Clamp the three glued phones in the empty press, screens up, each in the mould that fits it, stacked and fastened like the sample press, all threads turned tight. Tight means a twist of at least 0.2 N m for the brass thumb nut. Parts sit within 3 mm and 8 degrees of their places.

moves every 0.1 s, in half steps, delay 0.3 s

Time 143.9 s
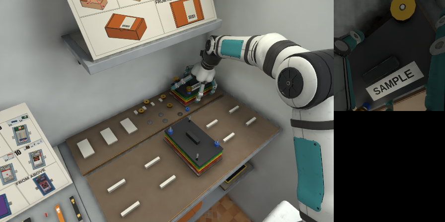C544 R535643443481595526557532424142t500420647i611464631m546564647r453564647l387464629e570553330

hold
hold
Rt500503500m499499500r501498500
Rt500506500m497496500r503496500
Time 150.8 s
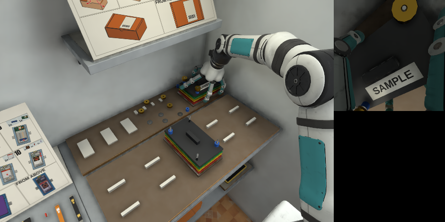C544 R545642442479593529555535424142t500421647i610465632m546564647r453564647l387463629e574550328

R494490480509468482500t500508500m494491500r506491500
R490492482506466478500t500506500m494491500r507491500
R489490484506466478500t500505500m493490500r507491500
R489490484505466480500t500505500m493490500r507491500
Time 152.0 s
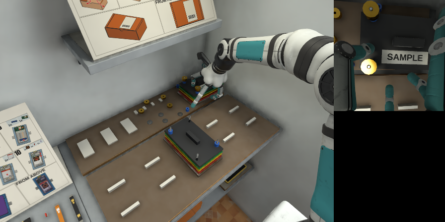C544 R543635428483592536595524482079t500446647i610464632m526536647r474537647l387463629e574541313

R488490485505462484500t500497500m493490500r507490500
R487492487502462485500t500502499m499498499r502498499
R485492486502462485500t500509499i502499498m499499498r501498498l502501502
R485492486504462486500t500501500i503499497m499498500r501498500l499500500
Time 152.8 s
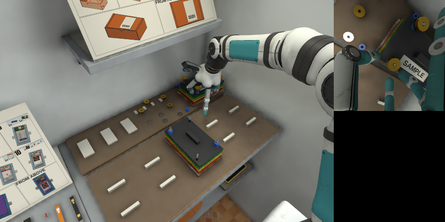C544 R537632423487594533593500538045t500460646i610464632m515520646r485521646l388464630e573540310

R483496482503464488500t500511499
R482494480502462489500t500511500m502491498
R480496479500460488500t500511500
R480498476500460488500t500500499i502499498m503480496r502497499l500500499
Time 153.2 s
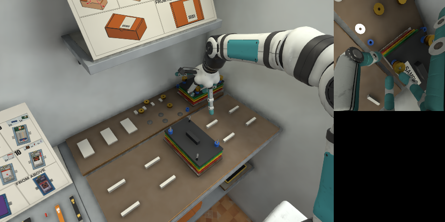C544 R535630420488594532578490562043t500465647i610464632m512530649r487517647l388464630e572540308

R478500475500460488500t500500498i500500499m503473495r504495498l502500501
R477504472500458488500t500502497i496501503m503467494r505493496l505501504
R475506473497456489500t500506497i494502505m503463494l506502505
R474512474497456489500t500505498i495502504m504464494r502497498l505502504
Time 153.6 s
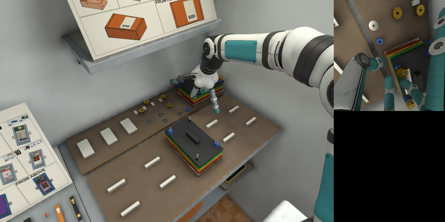C544 R533631416488595529557483581044t500476646i610464632m506545649r488516647l389464631e572539307

R471518478497456489500i497501502l503501502
R470524479495456490500l501501501
R471528482492454490500i500499500
R469534481490454489500i502499499l499500499
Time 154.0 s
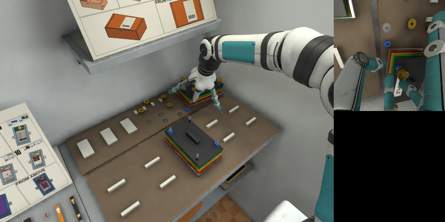C544 R531631413490596527530478593035t500479643i602467638m501543648r493510643l398467639e571539306

R468542480488452488500
R466550479487452487500i501500499
R466556479482452487500l503500502
R469564478480452487500i499501501m516482502r500501500l504501502
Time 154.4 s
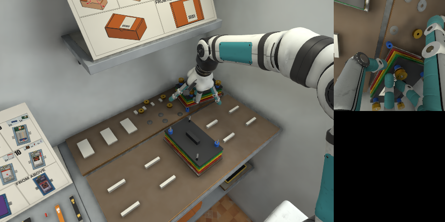C544 R529632414491596525497474597028t500480643i599467641m495534643r493510643l401468640e570540308

R469572478478452486500i497501502m518485504
R470580479475452487500l501500501
R496500500500506500500i499500500m517494509r500506503l499500499
R499496513506524506500t500498502i506498496m518499513r500512506l494498496
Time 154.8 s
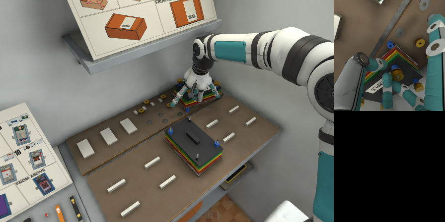C544 R528633415493597523470476592022t500480643i599468640m490524637r490504641l403468641e568541311

Rt500496503i513496491m515507510r496514505l490497492
Rt500495504i513496490m513512510r495516506l488496491
Rt500497502m515513511r495517506
R502512504i506498494m517514511r495518506l492498494
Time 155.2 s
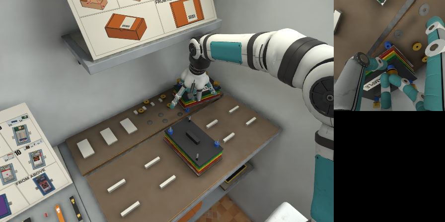C544 R525632415494597524465475590014t500479644i600467640m499511637r487502641l404469642e568542310

R501510503m518516512r498515505l496499497
R501510503i503499497m520517512r501512503l496499497
R499508502i502499498m523519513r504504501l496498496
R499508502m524520513r504497499
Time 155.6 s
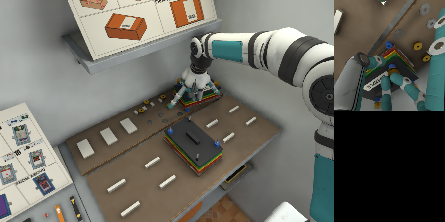C544 R527631415493597524465476590025t500475647i610464632m503512639r481515645l394466636e568541311

R499508502i504499496m525521512l496499496
R499510502m523522510r501495499
R501512503m520521508
R501508503m501504501
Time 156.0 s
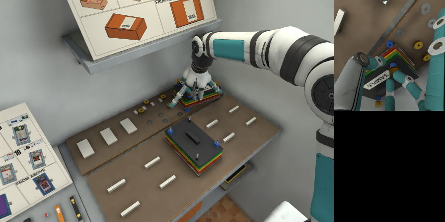C544 R527630415493597523465476591032t500475647i609464632m512515644r485524648l391465633e569541310

R500500500t500499500m488491496r501500499
R501494498501500506500t500495500m487490494r499503499
R501486498503498514500t500492500m494496495r497507499
R506480494504498517500t500490500m501503497r494510499
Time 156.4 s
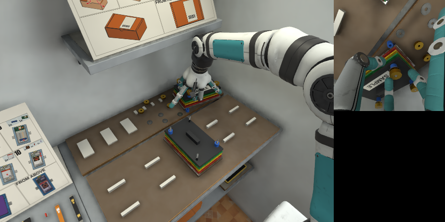C544 R527631415493597523465476591049t500475647i610464632m531534653r484521647l391465633e568541311

R511476490504498517500t500489500m504507499r493510500
R516472482503500511500t500489500m506509500r493509500
R521468478t500489500m507510500r494508500
R520472479500510504500t500489500m507510500r493509500
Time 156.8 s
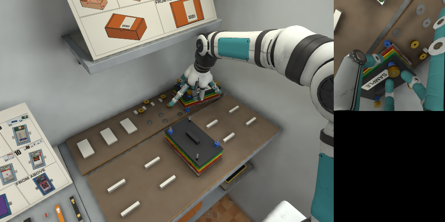C544 R527628414484596525466471590052t500466647i610464632m520527646r480528646l392465633e572539306

R517482484496522507500t500489500m507510500r493509500
R516492489494534510500t500489500m507510500r493510500
R519494493494540513500t500489500m507510500r493510500
R519494493494544513500t500489500m507510500r493510500
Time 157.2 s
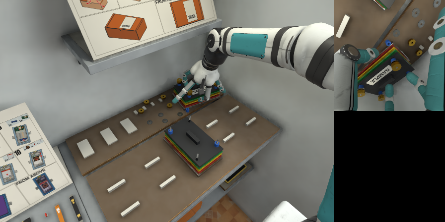C544 R531623411481595526470469590075t500454647i610464632m527537647r473537646l392465633e574537301

R519496493493544512500t500488500m507510500r493509500
R519496493493544512500t500488500m507509500r493509500
R518496494494544513500t500489500m507509500r493509500
R516496493494544513500t500489500m507509500r493510500
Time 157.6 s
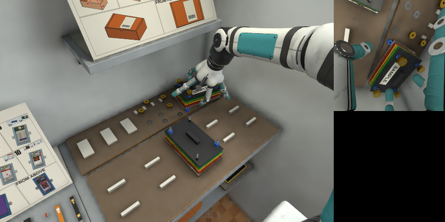C544 R534622409480594528504473596107t500438647i610464632m536550647r464550646l392465633e576536297

R515496495493544515500t500489500m507510500r493510500
R515498498493544515500t500490500m506508500r494508500
R514498499493544515500r496505500
R512498500493544515500
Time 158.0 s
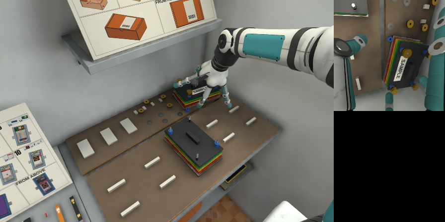C544 R537621408481594529534478591132t500426647i610464632m544559647r457559647l392465633e577535295

R512498500493542515500m500501500
R512498500493542515500
R512498500495544516500
R511500502495544516500
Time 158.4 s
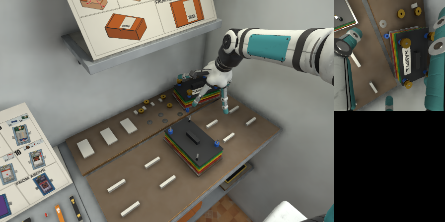C544 R540621408480593531568490573152t500416647i610464632m550568647r450568647l392465633e578535294

R510500504493544515500
R507502507493542515500
R506502509495542516500
R505502510494542517500
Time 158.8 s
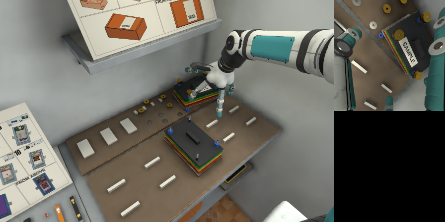C544 R542621408480592533586500550152t500416647i610464632m549568647r450568647l392465633e578535293

R505502510494542517500
R504504512494544517500
R503504511494544517500
R502504513494542517500
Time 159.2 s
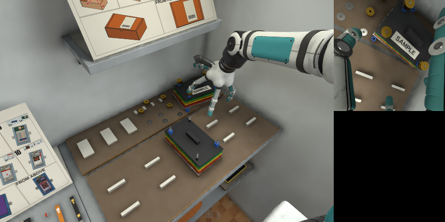C544 R543622410480592535597514520152t500416647i610464632m549568647r450568647l392465633e578535294

R503504514494542517500
R502506515492542516500
R499506516494542517500
R498506518494542517500
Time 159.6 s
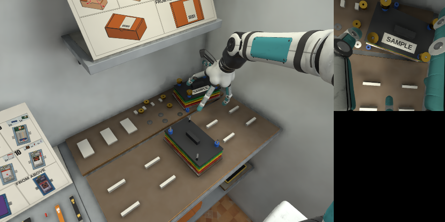C544 R544623413480591537595527487152t500416647i610464632m549568647r450568647l392465633e578535295

R498508518494542517500
R497508520495542520500
R497508520495542520500
R498510518494542517500
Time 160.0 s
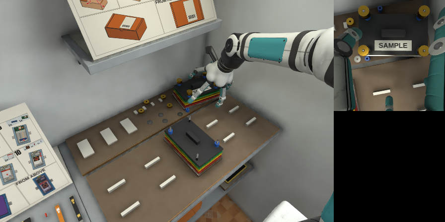C544 R543625418480590539579538452152t500416647i610464632m549568647r450568647l392465633e577536300

R498510518494540517500
R497512517495534516500
R498516515497526512500
R496522514499516506500
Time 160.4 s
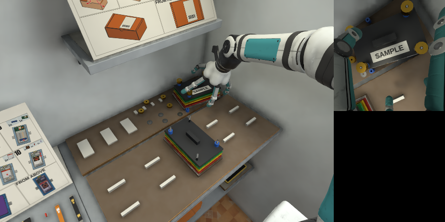C544 R543627422480589540558544431152t500416647i610464632m549568647r450568647l392465633e576537303

R495530516501506503500
R494532513
R496528510
R498516503
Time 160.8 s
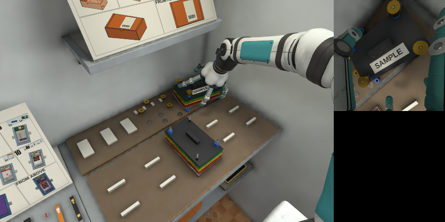C544 R542631426481589542538546420152t500416647i610464632m549568647r450568647l392465633e575539307

R499504502
hold
hold
hold
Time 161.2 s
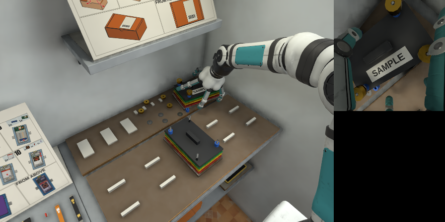C544 R540637428481589542538546420152t500416647i610464632m549568647r450568647l392465633e574540311

hold
R503498499
hold
R503500499
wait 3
R495504511494500499500
R490512524490500496500
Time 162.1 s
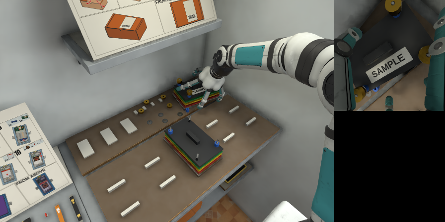C544 R541637428481589542538546420152t500416647i610464632m549568647r450568647l392465633e574541311

R486520531489500495500
R486520531487500494500
R491518523484500492500
R494516513480500490500
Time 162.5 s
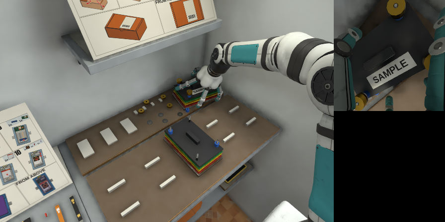C544 R539640433483591537539541417152t500416647i610464632m549568647r450568647l392465633e572544318

R498514508480500490500
R499514506482500491500
R499508502489500495500
Rl501500500
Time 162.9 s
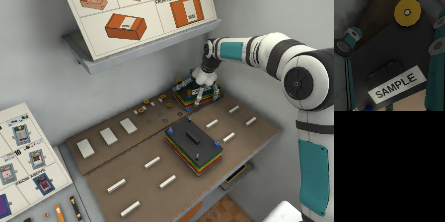C544 R537643436488596525541528413152t500416647i610464632m549568647r450568647l392465633e569549326

Rl501499501
Rt500502500i503499497m499499500r501499500l496498496
R503502499t500505500m498496500r503496500
Rl496499497
Rt500503500i502499498m498497500r503497500
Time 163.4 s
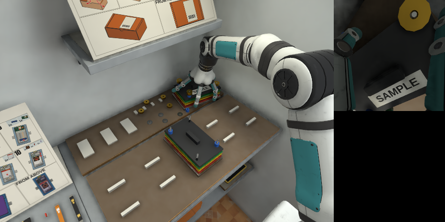C544 R537645436491598518542521412152t500416647i610464632m549568647r450568647l391465633e568553331

Rt500502500m497497500r503497500
Rt500502500m497497500r503497500
Rt500502500m498497500r502496500
Rt500503500m498497500r502496500
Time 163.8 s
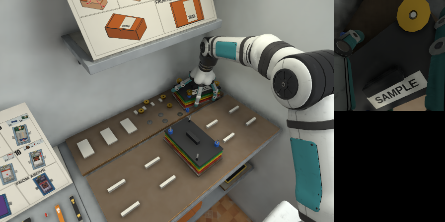C544 R537645437491598518542521412142t500421647i611464631m547564647r454564647l388464630e568554331

Rt500503500m498497500r502496500
Rt500503500m498497500r503496500
Rt500503500m498497500r503496500
R501498498t500503500m497496500r500501500
Rt500503500r499501500
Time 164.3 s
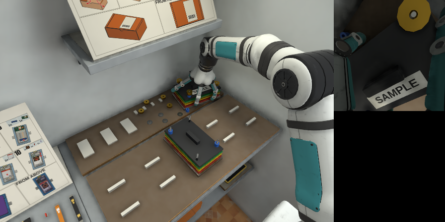C544 R537645437491598518542521412132t500425647i611464631m543560647r457559647l387463629e568554331

Rt500503500m501501500
Rt500505501m497495501r504494501l501500501
Rt500520499i499501501m488483500r512483500l505501504
Rt500534496i496501504m480471497r520472498l506502505
Rt500538494i493502506m479469496r520470496l506502505
Rt500539493i493502506m481468495r519469495l506502505
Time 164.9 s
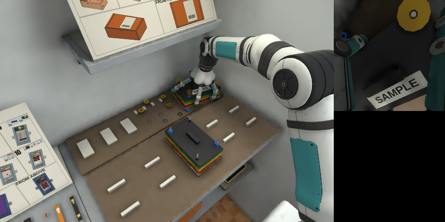C544 R537645437491598518542520412127t500429647i611464631m542558647r458559647l387463629e568554331

Ri493502506m484467495r517468495l506502505
R503500495i492502506r515468495
Rm486466495l506502505
R502502492
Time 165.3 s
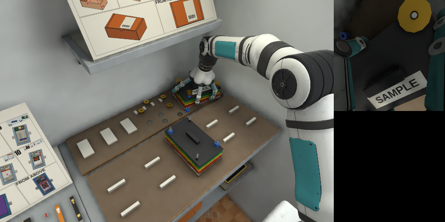C544 R537645437492598517542519411119t500432647i608465633m536557647r463557647l392465633e568554331

Rm487466495r514467496
R502502492
Ri491503507m488465495r512467496l506502505
hold
Rm489465495
hold
Rm490465495r511467496l506502505
hold
Rm491465495r510467496
R503500495
R507494500m493465495r509467496
R512486507503498502500
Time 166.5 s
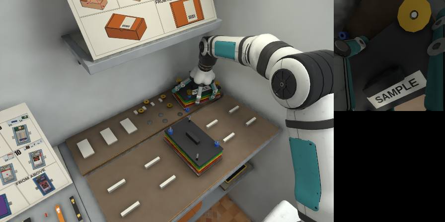C544 R537645436492598517542519411119t500431646i608465633m536556647r463555647l390464632e568554331

R517482518503496502500
R522480525505494503500m495464495r509467496
R526480530506492506500m484468495r520470495
R527480533506488506500
R523480531504484505500
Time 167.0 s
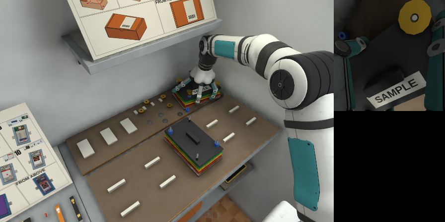C544 R537645437493598516544517412119t500432646i607467635m534557647r461556647l390464632e567555332

R520482529506482506500m490464496r517469496
R523484531509482505500m492464496r518469495
R524484534507482504500
R523484531507480504500
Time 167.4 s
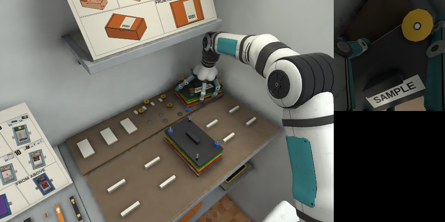C544 R541644442491599514552517416116t500436647i605469637m526562646r464557647l390464632e569558337

R521482527509482505500
R515484521509486505500
hold
hold
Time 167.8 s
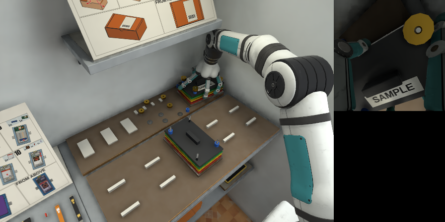C544 R544644446490599513559517421116t500436647i605469637m525562646r463556647l390463632e570561340

R506488501507502504500t500526497i498498501m492472498r514477498l504502504
R502494492507508504500t500509500i499500501m498491501r505492501l502501501
R501498487507512504500t500501500i500501500m499501500r499500500l501500500
R500502481507516504500t500501500m499502500r497500500l500499500
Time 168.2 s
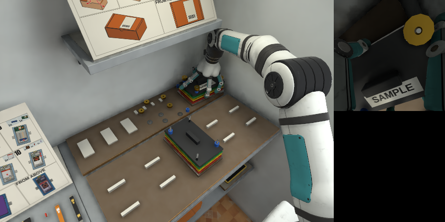C544 R544644447489599513561517423116t500436647i605469637m524563646r463556647l390463631e570562340

R499504486t500502500m500503500r496501500l499498499
Rt500504500i502500499m501503499r497501500
Rt500504500i502500498m502504499r497503500l500499500
R500498496502502501500t500499500i500499500m509503500r495505500
